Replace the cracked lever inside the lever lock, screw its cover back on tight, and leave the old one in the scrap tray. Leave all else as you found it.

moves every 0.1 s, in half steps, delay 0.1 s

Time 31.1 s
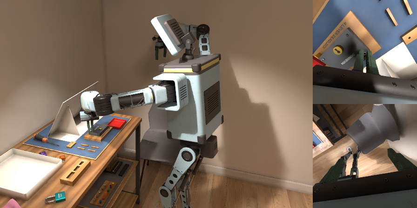C523 R515619753500600501554500584110e590565735 L404706603500600500410500456008e441630540

L502500501502384501500
L502500501503384499500e500498500
L502500501503384499500
L502500501503384499500
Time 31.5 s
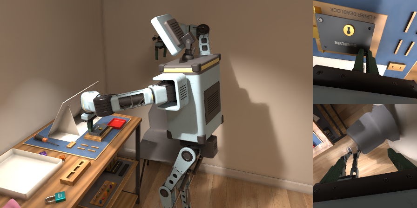C523 R515619753500600501554500584110e590565735 L404706603500600500478500402008e441630540

L502500501501386498500
L502500501501390498500
L502500501503390499500e500498500
L502500501502388501500
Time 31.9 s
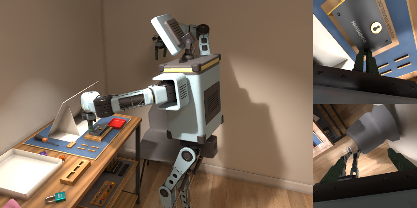C523 R515619753500600501554500584110e590565735 L404706603500600500560500420008e441631540

L502500501502388501500
L502500501503396499500
L501500503503408499500
L502500501501430498510
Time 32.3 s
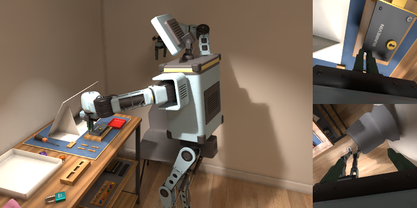C523 R515619753500600500554500584110e590565735 L404706603500600500599500489008e442632539

L502500501500466500508
hold
hold
L498498499500522500500
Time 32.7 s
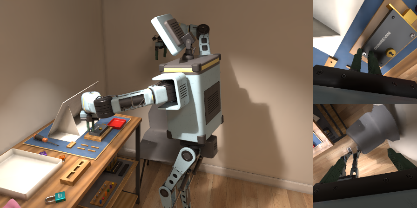C523 R515619753500600500554500584110e590565735 L404706604500600500599500512016e442632540

L498498499500566500500e497492501
L500500500498598499500
L500500500498610499500
L499500502500612500500
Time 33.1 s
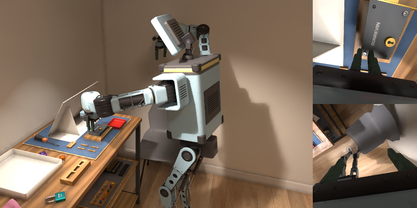C523 R515619753500600501554500584110e590565735 L404706603500600500591500459016e441631540

L500500500500610500500
L500500500497610501500
L500500500497614501500e498492504
L500500500498616499500
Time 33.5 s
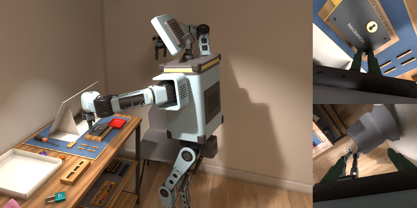C523 R515619752500600501554500584110e590565735 L404706604500600500529500404016e441631540

L500500500498616499500
L501502498498616499500
L500500500500616500500
L498500499500616500500e498492499
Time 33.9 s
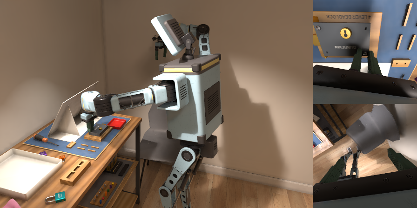C523 R515619753500600500554500584110e590565735 L404706603501600500444500417016e441631540

L500500500497618501500
L500498500497618501500
L500500500498616499500
L500500500498616499500
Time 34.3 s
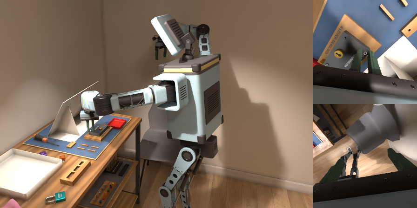C523 R515619753500600501554500584110e590565735 L404705604500600499400500492016e441629540

L500500500500616500500
L500500500500616500500e500492500
L501502498497616501500
L499500502497616501500
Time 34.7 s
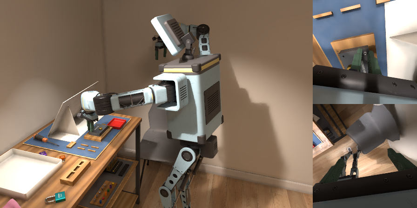C523 R515619753500600501554500584110e590565735 L404706603500600500431500573016e441629540

L500502500498614499500
L500498500498612499500
L500498500498612499500
L500500500498610499500
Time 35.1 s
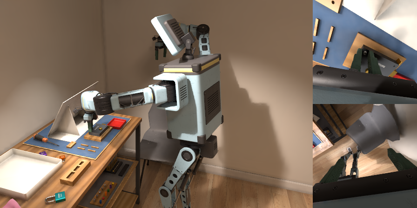C523 R515619753500600500554500584110e590565735 L404706603500600500511500599016e441629540

L500500500498600499500e497492501
L500500500499584502484
L500500500500552500500
L500498500500518500500
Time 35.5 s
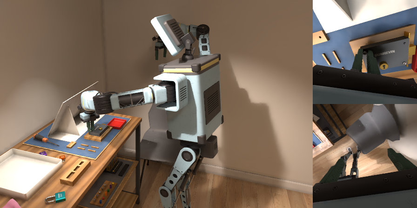C523 R515619753500600500554500584110e590565735 L404706603500600500572500569009e441628540

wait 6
L501496503
hold
hold
L501496503500454500500
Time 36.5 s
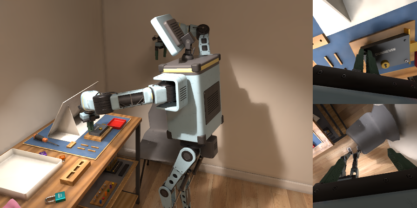C523 R515619752500600501554500584110e590565735 L404706603500600500574500567008e441628540

L501496503502406501500
L502496501503390499500
L503496499503388499500
L502496501502390501500e500496500
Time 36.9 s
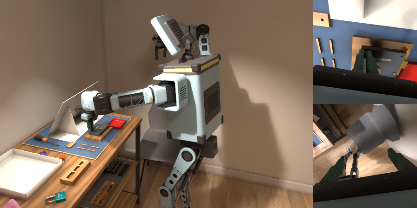C523 R515619753500600501554500584110e590565735 L404706604500600500527500596008e441629540

L500496500502390501500
L500496500502388501500
L500498500503384499500
L500496500502384501500
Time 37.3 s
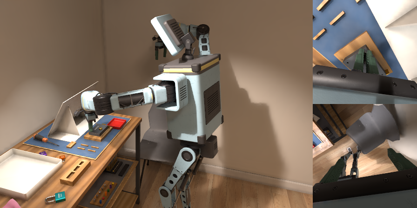C523 R515619753500600501554500584110e590565735 L404706604500600499445500584008e441629540

L500496500502384501500e500496500
L500496500502382501500
L502496501502382501500
L502496501502384501500
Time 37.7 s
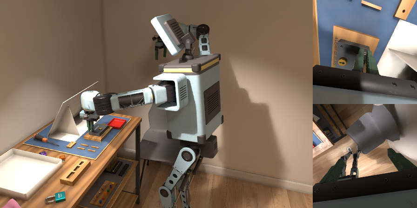C523 R515619753500600501554500584110e590565735 L404706604500600500400500510008e441629540

L502496501503384499500
L502496501503384499500e500496500
L502496501502384501500
L502496501502384501500
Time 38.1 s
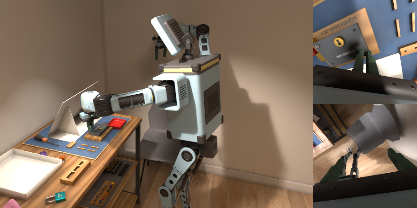C523 R515619752500600501554500584110e590565735 L404706603501600500430500429008e441630540

L502498501503384499500
L502496501503384499500
L504496502503386499500e500498500
L504496502503390499500
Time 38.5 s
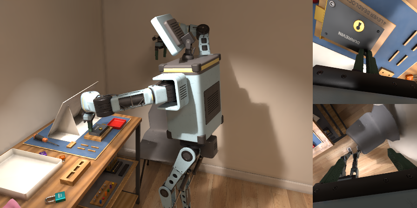C523 R515619752500600501554500584110e590565735 L404706603500600500511500401008e441631540

L503496504503390499500
L502498501501388498500
L501496503501390498500
L501496503502396501500e498498499
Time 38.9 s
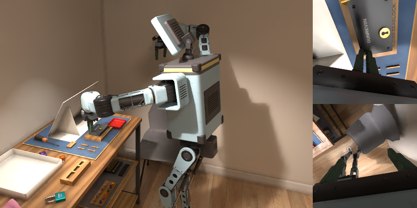C523 R515619752500600501554500584110e590565735 L404706603500600500582500443008e442631540

L502496501502406501500
L502496501503430499510
L502496501501466498508
L503500499500492500500
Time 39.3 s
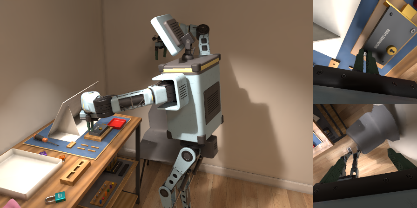C523 R515619753500600501554500584110e590565735 L404705604500600501600500508013e441632539

hold
L498502499500522500500
L498500499498566499500
L500498500498598499500
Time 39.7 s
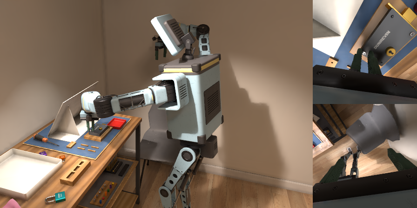C523 R515619753500600500554500584110e590565735 L404705604500600501600500505016e441632539

L502498501497610501500e499492502
L500500500499612502500
L500500500500612500500
L501502498498610499500
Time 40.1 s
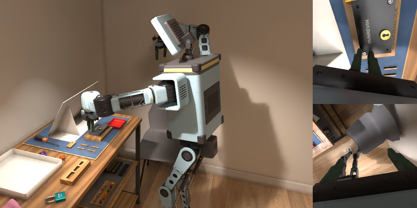C523 R515619753500600501554500584110e590565735 L404705604500600500573500432016e441631540

L500500500497610501500
L499498502497612501500e498492504
L500498500498614499500
L500500500498614499500
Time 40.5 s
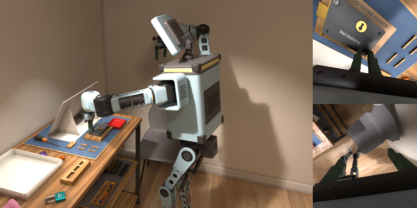C523 R515619753500600501554500584110e590565735 L404705604500600500497500400016e441630540

L500502500500616500500
L498500499500616500500
L499498497497616501500e498492499
L500498500497616501500
